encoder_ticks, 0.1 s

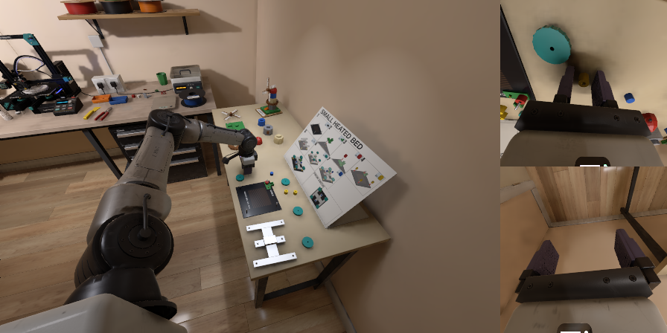R joints 68 38 -78 134 77 -100 92, 351 -121 937, 0 0 -100, -1 100 0, 94. L joints 49 87 -77 78 95 -62 -13, 356 692 815, 0 0 -100, 4 100 0, 32. Torso joints 390. Base. Head 73 45. Camera 184 78 1463, 21 68 -70, 96 -29 0
2827,2485,1161,3569,2919,905,3092,94,2601,3041,1167,2931,3128,1346,1897,32,390,0,0,2048,2877,2557

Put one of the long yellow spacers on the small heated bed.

2827,2485,1161,3569,2919,905,3092,94,2601,3041,1167,2932,3128,1346,1897,0,390,0,0,2048,2877,2557
